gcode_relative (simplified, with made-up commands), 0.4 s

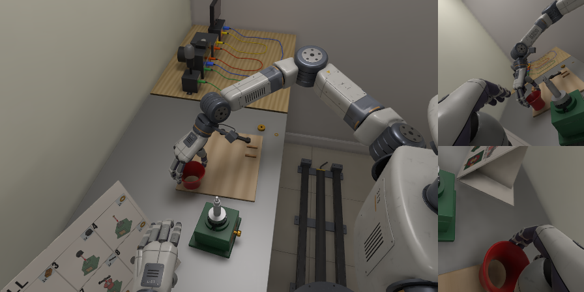R 606 -172 79, 0 0 -100, 64 77 0, 81, tips 15 1 124, 24 98 125, 6 95 125, -10 40 62, -21 40 56. L 538 150 203, 10 -57 -82, -15 81 -57, 96, tips 15 12 123, 21 -106 124, 4 -106 125, -13 -107 122, -28 -104 102. Base. Camera 375 408 835, 17 -67 -72, -97 -24 0

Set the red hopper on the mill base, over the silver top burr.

T1 G91 G1 X-2.0 Y2.8 Z5.6 A0.0 B0.0 C0.0 S66.0
T1 M100 (thumb) 0.5 -1.3 -0.7
T1 M100 (index) 0.8 -1.2 0.8
T1 M100 (ring) 0.1 0.9 -2.5
T1 M100 (little) -0.8 0.3 -1.9
